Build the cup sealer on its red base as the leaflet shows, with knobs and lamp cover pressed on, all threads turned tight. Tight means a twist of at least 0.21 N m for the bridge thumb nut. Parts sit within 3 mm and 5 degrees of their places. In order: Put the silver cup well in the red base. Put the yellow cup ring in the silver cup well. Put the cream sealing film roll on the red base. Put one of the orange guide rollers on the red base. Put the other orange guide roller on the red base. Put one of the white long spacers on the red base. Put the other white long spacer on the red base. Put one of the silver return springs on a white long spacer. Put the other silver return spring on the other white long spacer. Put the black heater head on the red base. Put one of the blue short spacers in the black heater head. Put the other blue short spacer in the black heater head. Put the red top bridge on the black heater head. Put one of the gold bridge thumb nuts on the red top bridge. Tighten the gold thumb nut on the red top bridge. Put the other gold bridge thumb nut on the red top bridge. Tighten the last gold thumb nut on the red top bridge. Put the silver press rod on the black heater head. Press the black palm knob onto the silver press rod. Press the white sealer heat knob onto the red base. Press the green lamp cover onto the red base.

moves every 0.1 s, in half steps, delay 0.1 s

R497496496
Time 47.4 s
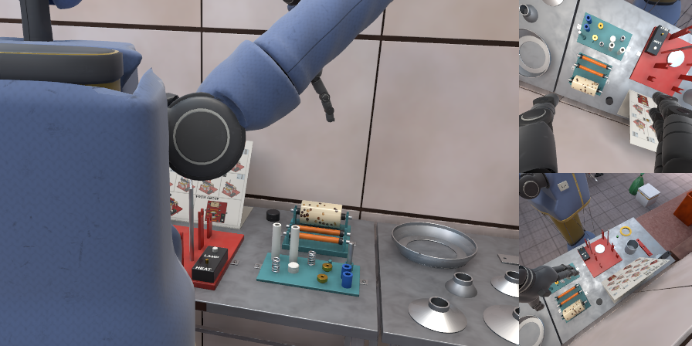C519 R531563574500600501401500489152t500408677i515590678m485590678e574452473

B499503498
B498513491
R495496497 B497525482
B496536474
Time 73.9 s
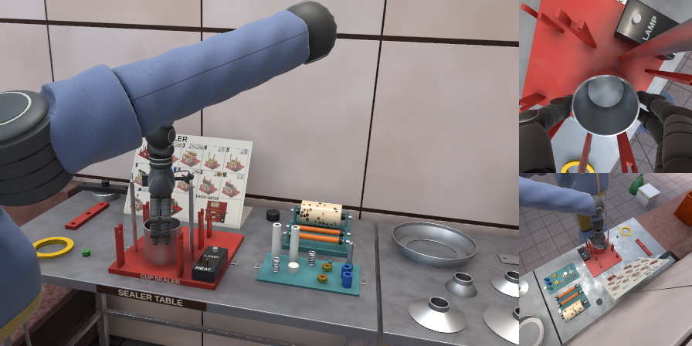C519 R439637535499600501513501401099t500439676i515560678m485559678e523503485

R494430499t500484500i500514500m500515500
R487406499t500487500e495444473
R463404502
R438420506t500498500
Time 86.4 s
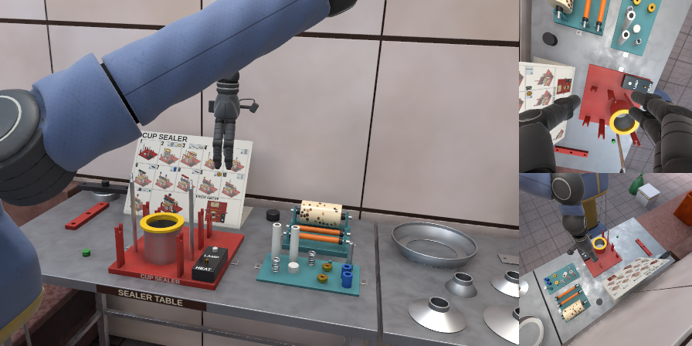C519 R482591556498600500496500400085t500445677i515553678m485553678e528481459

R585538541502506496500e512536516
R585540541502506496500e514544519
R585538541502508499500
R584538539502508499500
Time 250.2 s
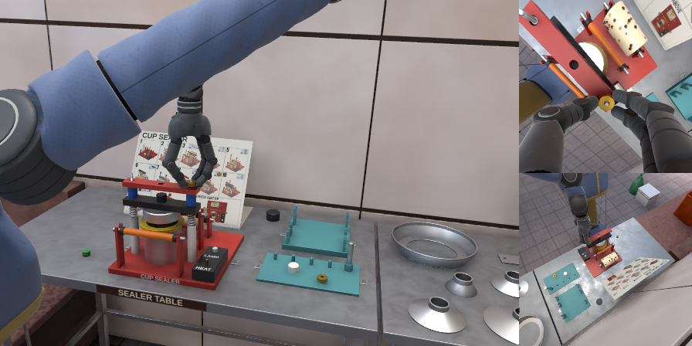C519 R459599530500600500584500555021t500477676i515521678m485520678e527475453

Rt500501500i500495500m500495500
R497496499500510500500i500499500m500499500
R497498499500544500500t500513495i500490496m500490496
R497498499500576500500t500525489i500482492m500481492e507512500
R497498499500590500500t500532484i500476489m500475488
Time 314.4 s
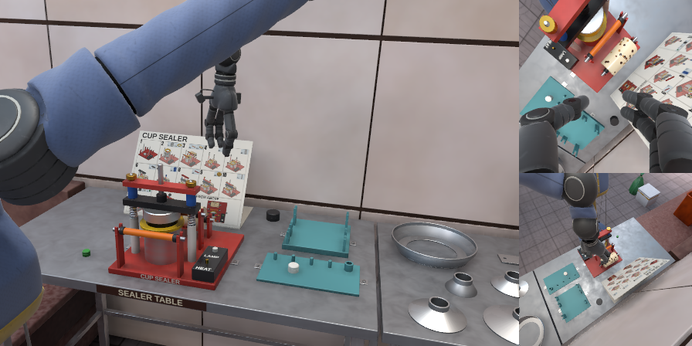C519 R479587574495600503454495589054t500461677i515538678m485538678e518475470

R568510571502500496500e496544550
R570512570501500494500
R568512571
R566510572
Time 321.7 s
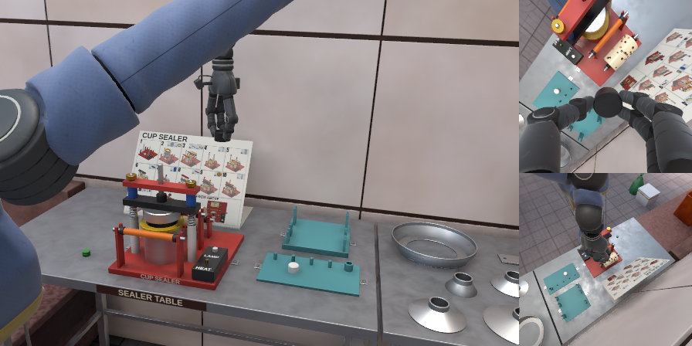C519 R475577570501600501454500589037t500471675i515531678m485530677e515471470

R423500426e513502480
R423502426e513502483
R424502427t500530488i500474491e510502486
R424504427e508504490
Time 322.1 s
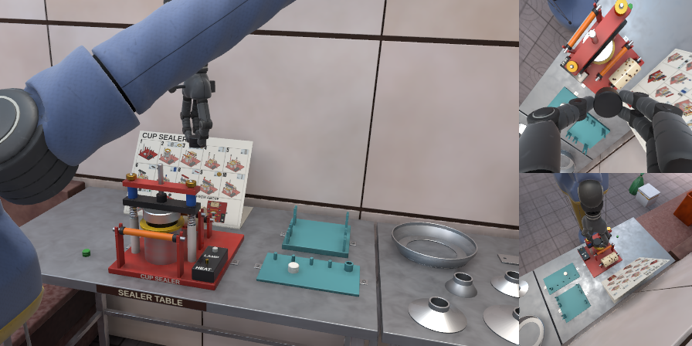C519 R459577553501600501454500589037t500471675i515531678m485530677e518470464

R424506427e505502492
R424508427e503502498
R434512440e502504503
R457514461e503508505
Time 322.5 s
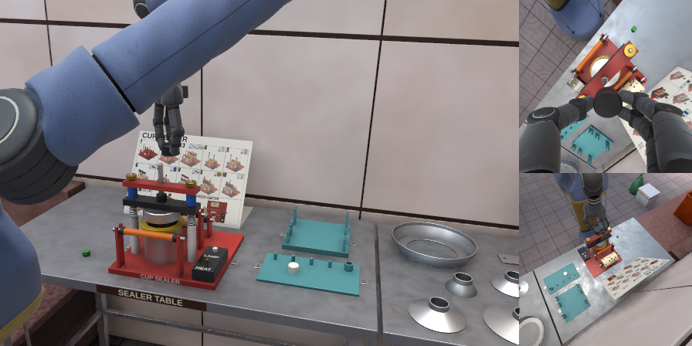C519 R443579537501600501454500589037t500471675i515531677m485530677e518469463

R476512480
hold
hold
hold
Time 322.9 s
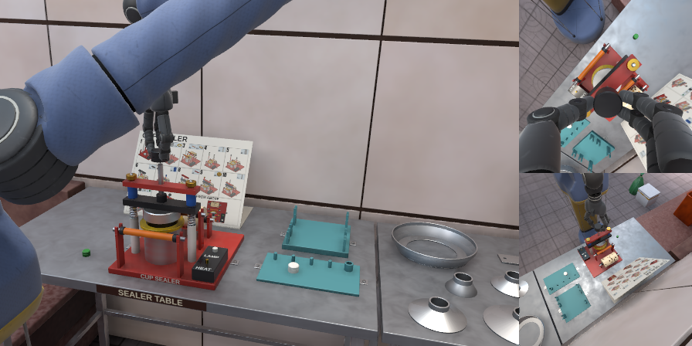C519 R439582534501600501454500589037t500471675i515531677m485530677e518469464

hold
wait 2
R497500499
hold
hold
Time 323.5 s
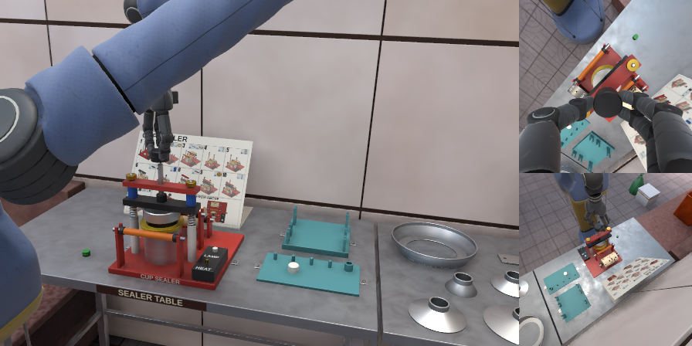C519 R439582534500600500454500589037t500471675i515531677m485530677e518469464

hold
R494504499503500501500
R494510499507500503500
R497512499
R499514498
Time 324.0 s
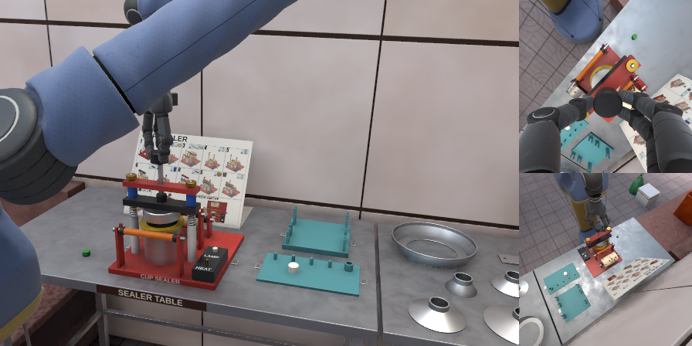C519 R438583534499600503454497589037t500471675i515531677m485530677e520471463

R499518498
R497518499
R496510498
R498502497
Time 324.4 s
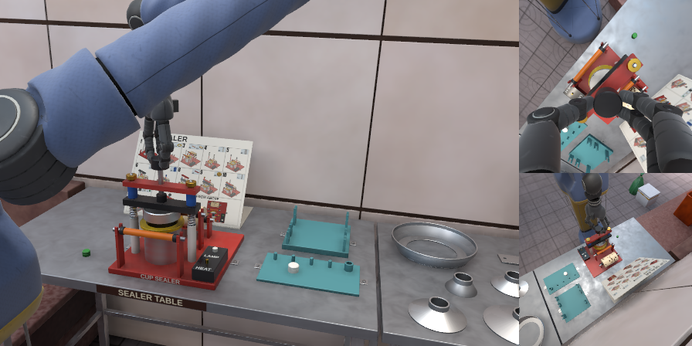C519 R439588534499600503454497589037t500471675i515531677m485530677e521473465

hold
hold
R497510499
R496518498
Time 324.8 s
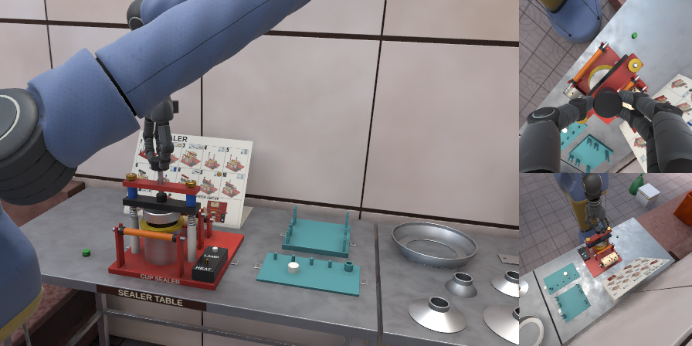C519 R439588534499600503454496589037t500471675i515531677m485530677e521474465

R498524497t500531487i500475492m500475492e503512505
R499528498
hold
hold
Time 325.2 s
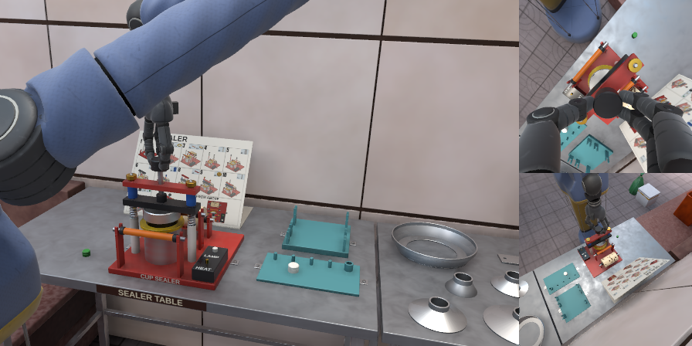C519 R439588534499600504454496589036t500472675i515531677m485530677e521474465

R497514499
R496502498
R496500498
R498498497
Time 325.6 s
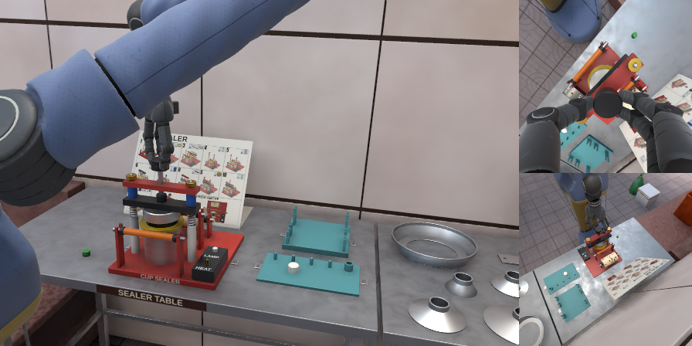C519 R439588534499600503454497589037t500472675i515531677m485530677e520474465

hold
R496498498
hold
R496498498
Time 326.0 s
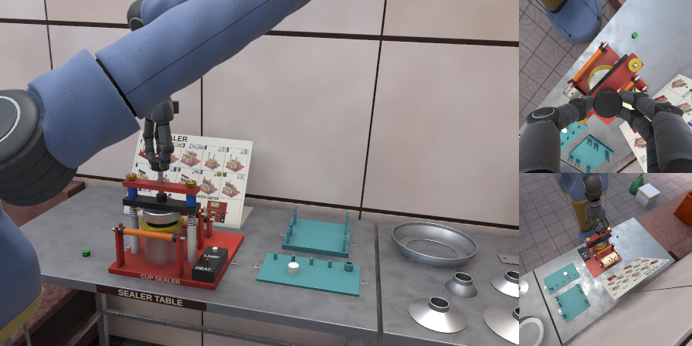C519 R439588534499600503454497589037t500472675i515531677m485530677e520474465

Rt500524492i500480495m500481495
Rt500508498i500493499m500493499
Rt500499500i500501500m500501500
Rt500498500i500502500m500502500
R497496499t500497500i500503500m500503500
R497484499t500497500i500504500m500504500
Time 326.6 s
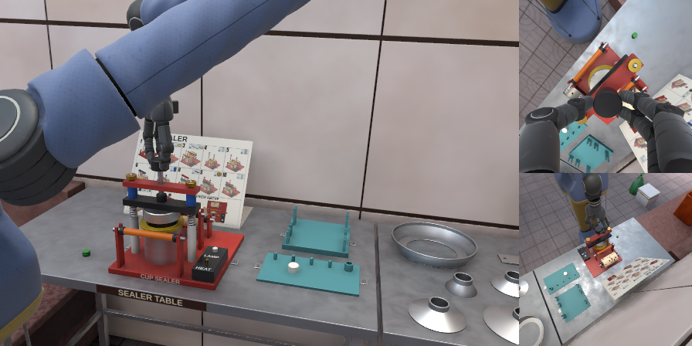C519 R439588534499600503454497589042t500469675i515533678m485533678e520474465

R501466497t500493500i500505500m500505500
R520448494500498500500t500494501i500503500e510484463
R542442492500494500500e519488448
R569470490500488500500t500498501e535512443
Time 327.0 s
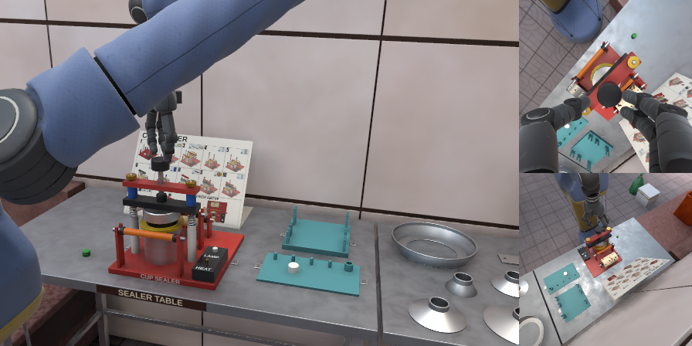C519 R442580534499600503453497588052t500462676i515538678m485537678e521471460

R591506490500480500500e546534442
R598528490500474500500e550544445
R594536488499472498500e547548451
R591538487501474497500e543548452
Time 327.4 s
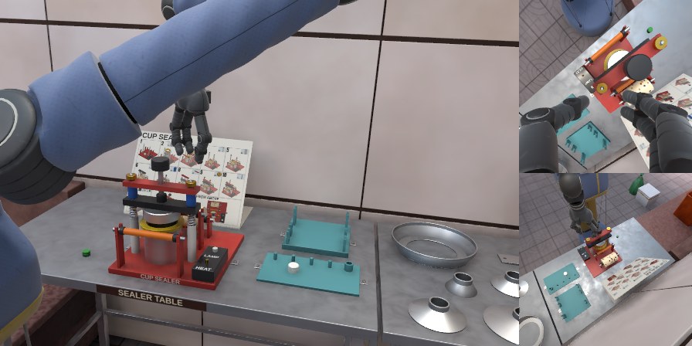C519 R462582532497600503439496579054t500461677i515538678m485538678e530476447

R590538489501474497500e540546451
R591540487501472497500e538550452
R592542489501472497500e536552456
R592544489502472499500e532550456
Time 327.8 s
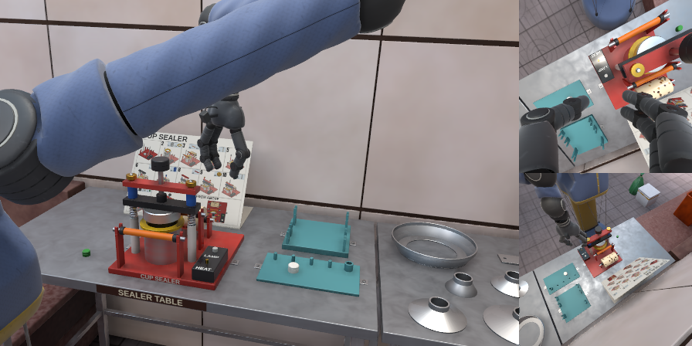C519 R486592529497600503422496563054t500461677i515538678m485538678e541489434

R591544490502472499500e528546459
R588546490501472497500e525546465
R585550489501472497500e521546470
R582558488501472497500e519546474
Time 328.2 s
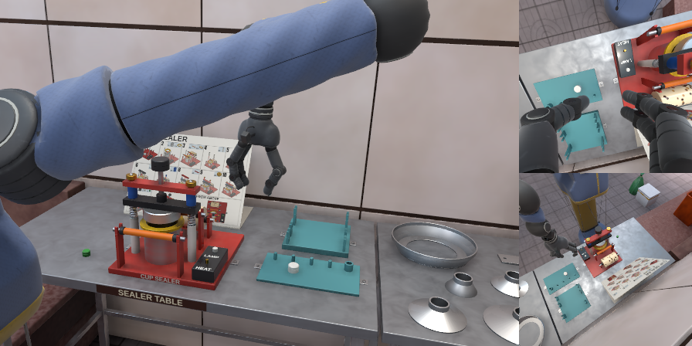C519 R504601528496600502412495547054t500461677i515538678m485538678e546497427

R576562490501472497500e518544479
R568570492502472499500e515540486
R562578494502472499500
R552586493501472497500
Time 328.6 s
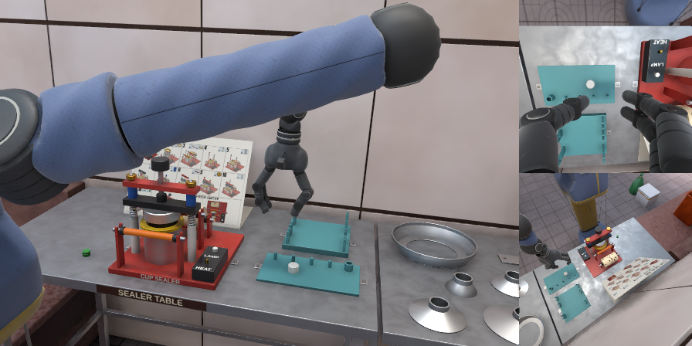C519 R521617526495600502404495527054t500461677i515538678m485538678e549505422

R541590493501474497500e509536506
R528594496502478499500e506532513
R519592497502482499500e504532518
R509570499502488499500e507538512
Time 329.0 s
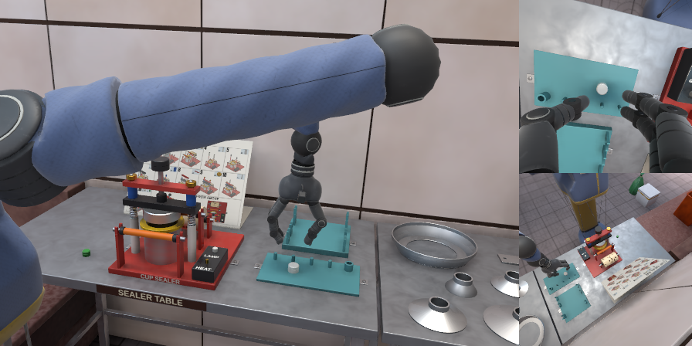C519 R530638525495600500400495508054t500461677i515538678m485538678e551513424

R502544499e508538502
R498518497e507530496
R496502498e503514498
R497496499502500499500
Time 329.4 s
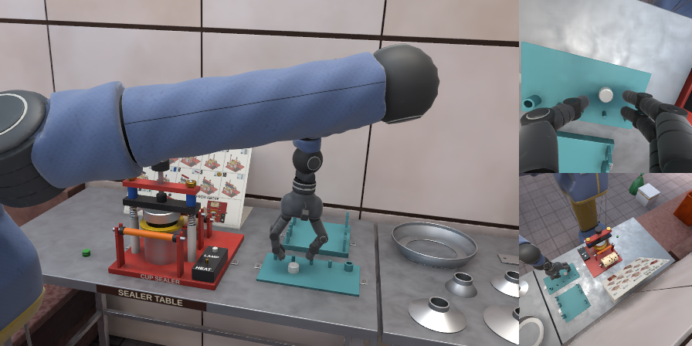C519 R531647525495600501400495505054t500461677i515538678m485538678e552519426

hold
R497498499t500504500i500496500m500496500
R496500498t500505500m500490500
R498504497501500497500t500505500i500496500m500496500e503518501
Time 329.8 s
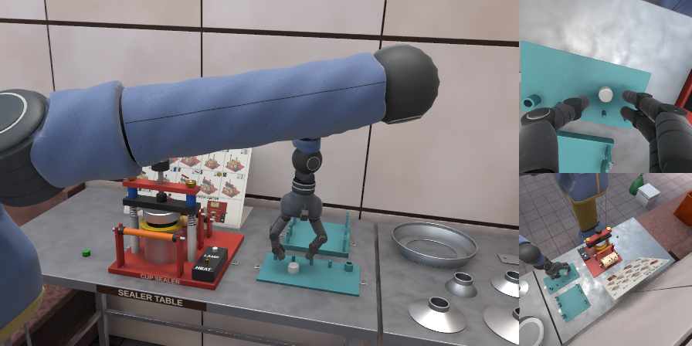C519 R531647525495600501400495505048t500464677i515535678m485535678e552520425

R499510498t500505500i500496500m500496500e504526500
R497518499t500505500i500496500m500497500e504524502
R497522499i500496500e504528502
R497524499t500503499i500498500m500498500e504532502
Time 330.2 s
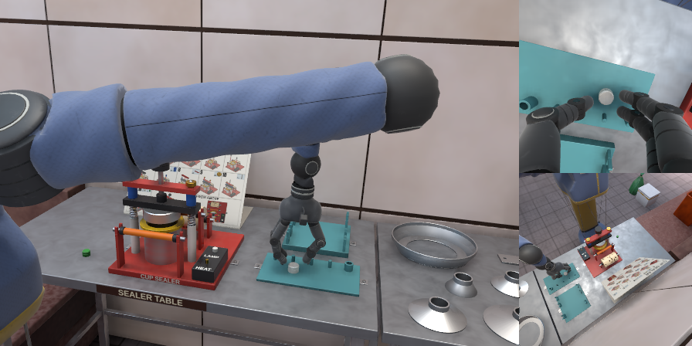C519 R531651525497600501400496505039t500469677i515531678m485530678e553523425

R499518498t500512496i500491498m500491498e505530497
R499510498t500503499i500498500m500498500e503522501
R496504498t500509497i500493498m500493498e501512502
Rt500494502i500502501m500504501
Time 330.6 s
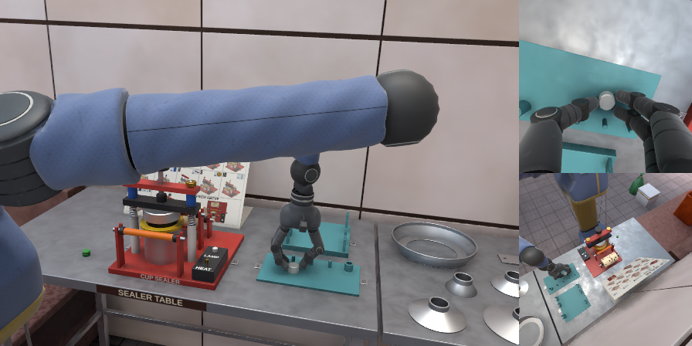C519 R531655525496600501400496505027t500476674i515526677m485525677e554529425

Rt500494502
R499496498
Ri500502501m500502501
hold
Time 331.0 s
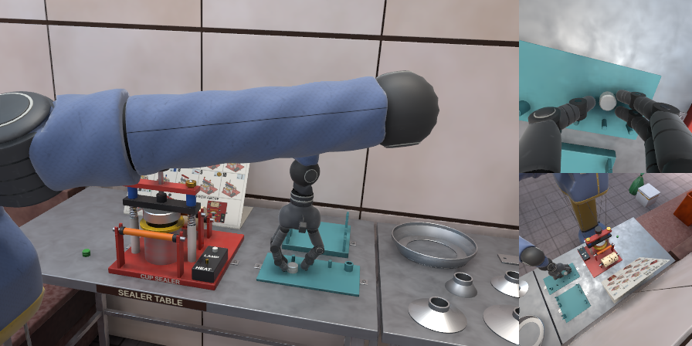C519 R531655525497600501400496505034t500471676i515527678m485528678e554529425

hold
R499496498
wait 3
Rt500504500i500495500m500495500
hold
Rt500504500i500495500m500495500
Rt500504500i500495500m500494500
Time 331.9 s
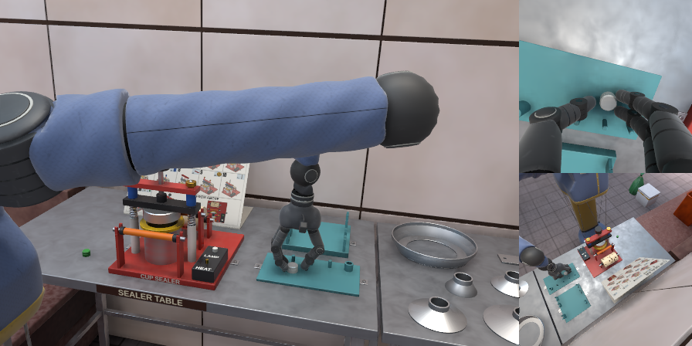C519 R531655525497600501400496505030t500473676i515525678m485525678e554529425

Rt500504500i500495500m500495500
Rt500504500i500495500m500494500
Rt500499500i500494500m500499500
Rt500503499i500497499m500497499
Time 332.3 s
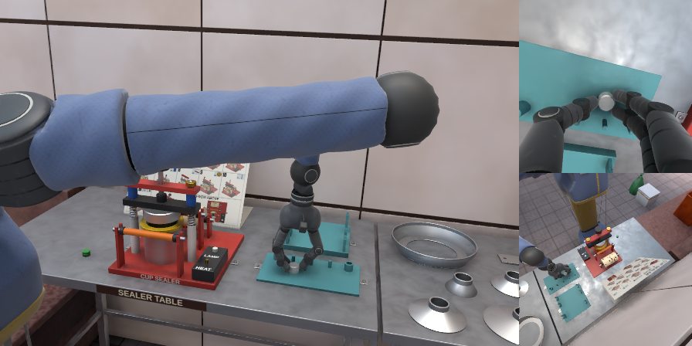C519 R531655525497600501400496505022t500476677i515521679m485521679e554529425

Rt500507498i500496498m500495498
Rt500510497i500496498m500494498
R497488499t500508497i500496498m500496498
R494474499500498500500i500495498m500494498e504514491
